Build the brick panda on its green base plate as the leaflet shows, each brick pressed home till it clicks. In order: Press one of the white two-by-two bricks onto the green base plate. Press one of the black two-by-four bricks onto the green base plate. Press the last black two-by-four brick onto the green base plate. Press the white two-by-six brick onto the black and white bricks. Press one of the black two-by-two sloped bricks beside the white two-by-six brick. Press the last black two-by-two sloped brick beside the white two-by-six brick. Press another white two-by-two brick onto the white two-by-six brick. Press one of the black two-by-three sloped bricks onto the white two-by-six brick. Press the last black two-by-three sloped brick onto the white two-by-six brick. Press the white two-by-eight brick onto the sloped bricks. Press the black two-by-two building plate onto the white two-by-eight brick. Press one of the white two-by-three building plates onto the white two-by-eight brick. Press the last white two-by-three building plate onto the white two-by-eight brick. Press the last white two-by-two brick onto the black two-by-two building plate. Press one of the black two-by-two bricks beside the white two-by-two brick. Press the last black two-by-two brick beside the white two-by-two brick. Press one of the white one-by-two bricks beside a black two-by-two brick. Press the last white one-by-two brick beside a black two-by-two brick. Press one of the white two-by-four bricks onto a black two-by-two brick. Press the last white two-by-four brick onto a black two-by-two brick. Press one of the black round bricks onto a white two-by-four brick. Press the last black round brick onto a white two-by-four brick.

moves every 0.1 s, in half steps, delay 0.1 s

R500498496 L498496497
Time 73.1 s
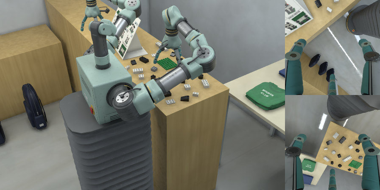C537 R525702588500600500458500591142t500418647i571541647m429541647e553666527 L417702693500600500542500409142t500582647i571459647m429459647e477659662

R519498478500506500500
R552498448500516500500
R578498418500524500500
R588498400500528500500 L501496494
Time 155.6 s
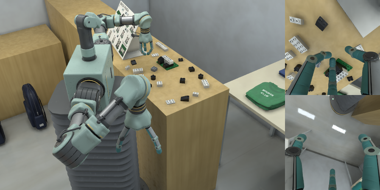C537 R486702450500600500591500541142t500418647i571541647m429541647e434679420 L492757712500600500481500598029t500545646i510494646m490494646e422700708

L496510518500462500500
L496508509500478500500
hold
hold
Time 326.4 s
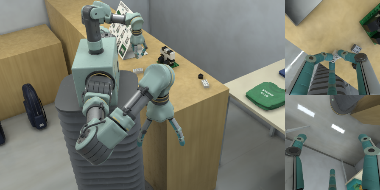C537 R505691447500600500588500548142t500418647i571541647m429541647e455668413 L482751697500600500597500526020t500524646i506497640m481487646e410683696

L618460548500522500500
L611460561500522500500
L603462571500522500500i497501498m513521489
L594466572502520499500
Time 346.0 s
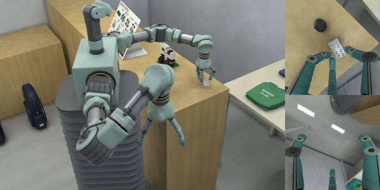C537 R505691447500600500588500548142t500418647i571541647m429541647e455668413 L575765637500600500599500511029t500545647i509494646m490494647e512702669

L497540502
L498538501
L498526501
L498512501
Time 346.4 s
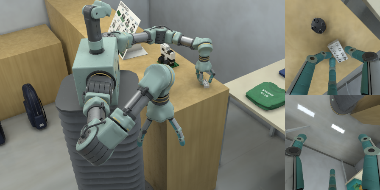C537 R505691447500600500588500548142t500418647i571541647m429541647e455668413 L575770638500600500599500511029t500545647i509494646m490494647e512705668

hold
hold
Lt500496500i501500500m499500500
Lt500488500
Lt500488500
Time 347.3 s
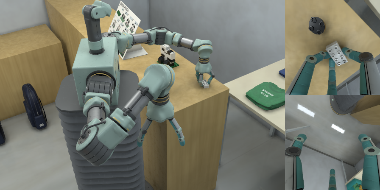C537 R505691447500600500588500548142t500418647i571541647m429541647e455668413 L575772638500600500599500511023t500537647i509493646m491493646e512706668

L497492502t500470488i472517475m528518475
L491468509500498500500t500470487i472518474m529518473
L484440519500494500500
L464424543500490500500t500471488
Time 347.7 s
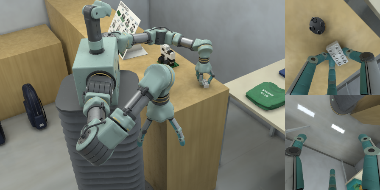C537 R505691447500600500588500548142t500418647i571541647m429541647e455668413 L575771638500600500599500511018t500536646i505495644m495495644e511705669

L445428567500486500500
L429438586500484500500
L422446593498482501500
L423450595498480501500
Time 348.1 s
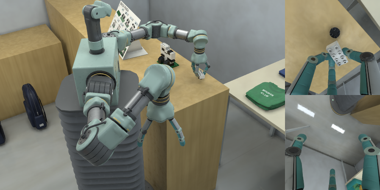C537 R505691447500600500588500548142t500418647i571541647m429541647e455668413 L568759647500600500598500519018t500536646i505495644m495495644e504699678

L423452595498480501500
L423452595500480500500
L423452595500480500500
L422452593501480502500
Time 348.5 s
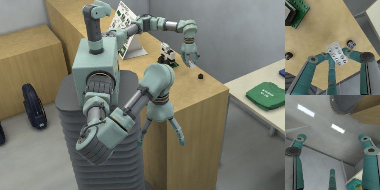C537 R505691447500600500588500548142t500418647i571541647m429541647e455668413 L555751664500600500595500530018t500536646i505495644m495495644e489694690

L422452593501482502500
L420452595501482502500
L423454595500482500500
L427460587500482500500
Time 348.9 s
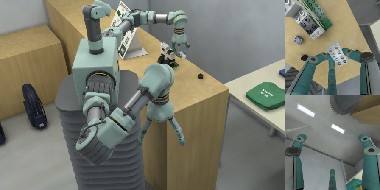C537 R505691447500600500588500548142t500418647i571541647m429541647e455668413 L542743680500600500591500540018t500536646i505495644m495495644e473689697

L436466578500484500500
L450482561500488500500
L463498544500492500500
L478506524
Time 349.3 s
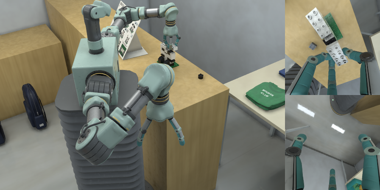C537 R505691447500600500588500548142t500418647i571541647m429541647e455668413 L531738694501600500587500549018t500536646i505495644m495495644e461686700

L488504511501498502500
hold
hold
hold
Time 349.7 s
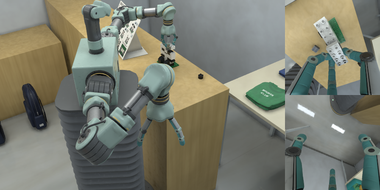C537 R505691447500600500588500548142t500418647i571541647m429541647e455668413 L528739697500600500586500551018t500536646i505495644m495495644e458686701

hold
hold
L498496497
hold
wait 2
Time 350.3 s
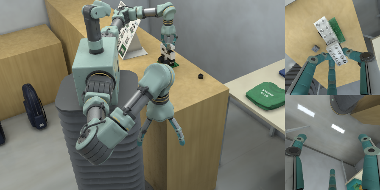C537 R505691447500600500588500548142t500418647i571541647m429541647e455668413 L528739697500600500586500551018t500536646i505495644m495495644e458686701

L500502497500500497500
L502510496502498496500
L500520497
L498526497
L497524500499500498500
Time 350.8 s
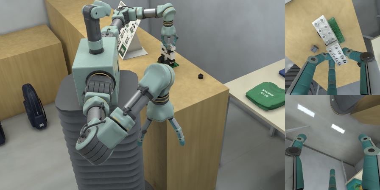C537 R505691447500600500588500548142t500418647i571541647m429541647e455668413 L529740696501600501586498551018t500536646i505495644m495495644e458687701

L496518501
L497512502
L497508500
hold
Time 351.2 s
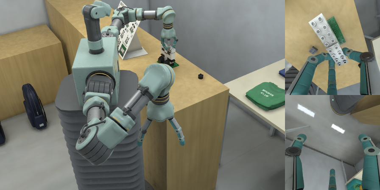C537 R505691447500600500588500548142t500418647i571541647m429541647e455668413 L529744696502600501586498551018t500536646i505495644m495495644e457687701

hold
L497502500
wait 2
L497506500500500503500
L497512500498500504500
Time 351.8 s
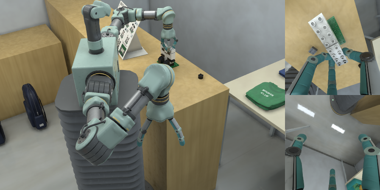C537 R505691447500600500588500548142t500418647i571541647m429541647e455668413 L529745696502600501586498551018t500536646i505495644m495495644e457687701

L496518501499500506500
L496524501497500507500
L496528501
L494532502
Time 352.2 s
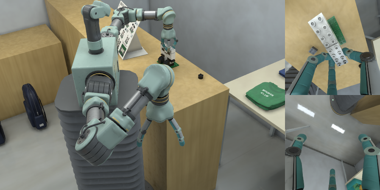C537 R505691446500600500588500548142t500418647i571541647m429541647e455668413 L529745696501600501586499552018t500536646i505495644m495495644e458687701

hold
L494524502
L496512501500500503500
L497498500500500500500
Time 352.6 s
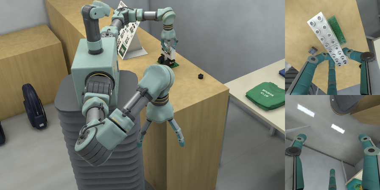C537 R505691446500600501588500548142t500418647i571541647m429541647e455668413 L528746696501600500586499552017t500537645i505495644m495495644e458688701

L497496500
hold
L497498500500502500500
hold
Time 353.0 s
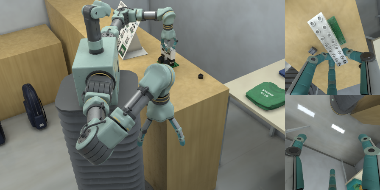C537 R505691447500600500588500548142t500418647i571541647m429541647e455668413 L529746696501600501586498552018t500536645i505495644m495495644e457688701

hold
L497498500500500500500t500492497i488509492m513510491
Lt500512500i505499502m495499502
Lt500516499m495499502
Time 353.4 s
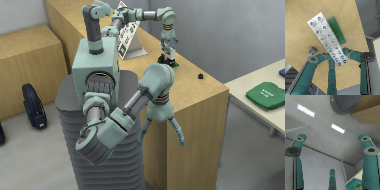C537 R505691447500600500588500548142t500418647i571541647m429541647e455668413 L528746696502600501586498551018t500537645i505495644m495495644e457688701

Lt500516499i504498502
Lt500504500
Lt500495502
Lt500492502
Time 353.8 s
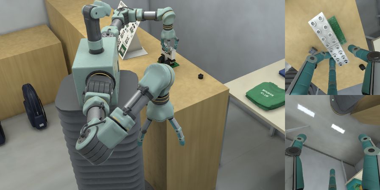C537 R505691447500600500588500548142t500418647i571541647m429541647e455668413 L528746697502600501586498551034t500552645i510494646m491494646e457687701

hold
Lt500497500
Lt500499500
hold
hold
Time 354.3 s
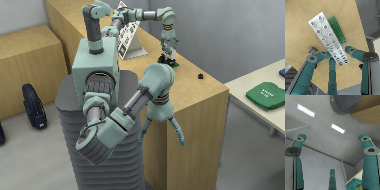C537 R505691447500600500588500548142t500418647i571541647m429541647e455668413 L528746696502600501586498551029t500545646i510494646m491494646e457687701

L496466495500504500500
L497440485500512500500
L500446453500532500500
L499480420500552500500
L485522397501574502500
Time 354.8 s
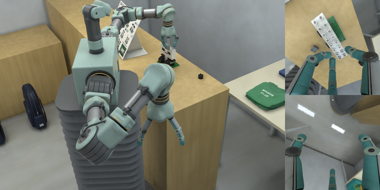C537 R505691447500600500588500548142t500418647i571541647m429541647e455668413 L528739694502600501589498546029t500545646i510494646m490494646e457686701

L463546398500584503500
L440560410500590503500
L424564422498592501500
L414562429498592501500
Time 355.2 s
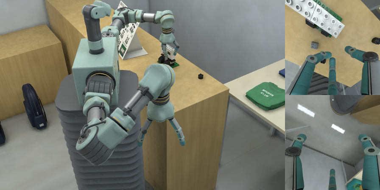C537 R505691447500600500588500548142t500418647i571541647m429541647e455668413 L524745677501600501600499501029t500545646i510494646m490494646e457688701

L409562435498590501500
L415558441498584501500
L426556450500574500500
L446550463500558500500
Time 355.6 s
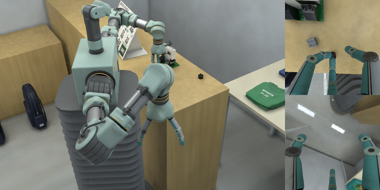C537 R505691447500600500588500548142t500418647i571541647m429541647e455668413 L509756666500600500586500450029t500545646i510494646m490494646e450687702

L464544477500542500500
L480528490498524501500
hold
hold
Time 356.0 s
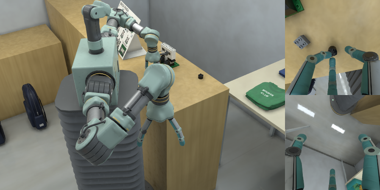C537 R505691447500600500588500548142t500418647i571541647m429541647e455668413 L502764661500600500568500427029t500545646i510494646m490494646e448688702

L497498500
hold
Lt500484500i513493500m487493500
Li515491500m484491500
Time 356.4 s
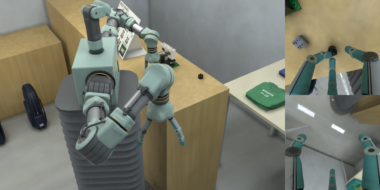C537 R505691447500600500588500548142t500418647i571541647m429541647e455668413 L502764661500600500567500426029t500545647i510494646m490494646e448688702

L497500500
L497512500
L497526500
L498534501502498499500
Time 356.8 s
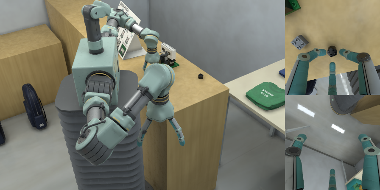C537 R505691447500600500588500548142t500418647i571541647m429541647e455668413 L502766661500600500567500426041t500529646i524486646m475486646e448688702

L498534501
L498522501
L497510500
hold
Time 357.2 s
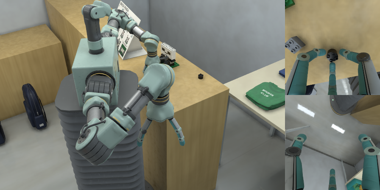C537 R505691447500600500588500548142t500418647i571541647m429541647e455668413 L502771661500600500568500427042t500529647i525485646m475485646e449689702

hold
Lt500496500i497502500m503502500
Lt500489500i491506500m510506500
Lt500494499i493504498m507504498
Lt500498500i499501500m502501500
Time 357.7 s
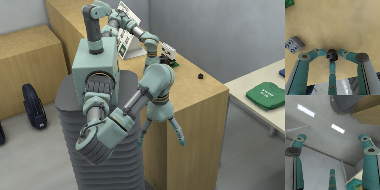C537 R505691447500600500588500548142t500418647i571541647m429541647e455668413 L502771661500600500568500427035t500525647i522487647m478487647e449689702

Lt500495498i495503498m505503498
Lt500486494i484509492m516509492
Lt500478489i474515484m526515484
Lt500478488i472516482m528516482
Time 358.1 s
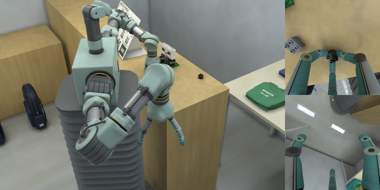C537 R505691447500600500588500548142t500418647i571541647m429541647e455668413 L502771661500600500568500427027t500521646i519489646m481489646e449689702

hold
Lt500479489
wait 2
L499468508500492500500
L501438522500482500500
L505418551500464500500
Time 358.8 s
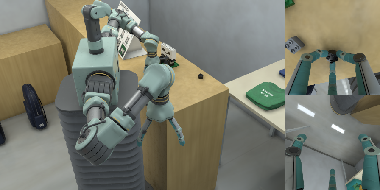C537 R505691447500600500588500548142t500418647i571541647m429541647e455668413 L502770661500600500569500427025t500520645i518489645m482490645e449689702

L505420578500450500500
L505430600500438500500
L508436610499432498500e453486500
L509440615500428500500
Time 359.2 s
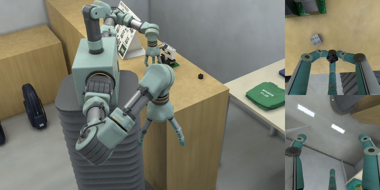C537 R505691447500600500588500548142t500418647i571541647m429541647e455668413 L503757672500600500585500447025t500520645i518489645m482490645e441684702

L514440615500426500500
L518442613500426500500
L525440610500426500500
L537442606500428500500
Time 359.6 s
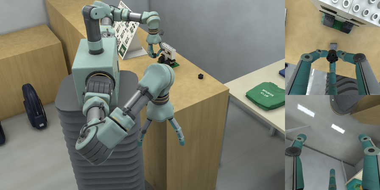C537 R505691447500600500588500548142t500418647i571541647m429541647e455668413 L506747692500600500599500488025t500520645i518489645m482490645e436683702

L549442598500430500500
L560450583500436500500
L564460565503442500500
L557480545503454500500
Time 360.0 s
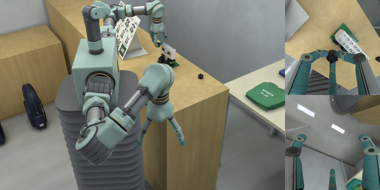C537 R505691447500600500588500548142t500418647i571541647m429541647e455668413 L513738709500600499596500529025t500520645i518489645m482490645e443684702

L545496532503466500500
L525504517
hold
hold
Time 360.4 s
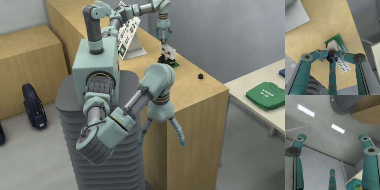C537 R505691447500600500588500548142t500418647i571541647m429541647e455668413 L522736716500600499586501550025t500520645i518489645m482490645e454687701

hold
hold
L499502498501504502500
L500506497502508503500e509498499
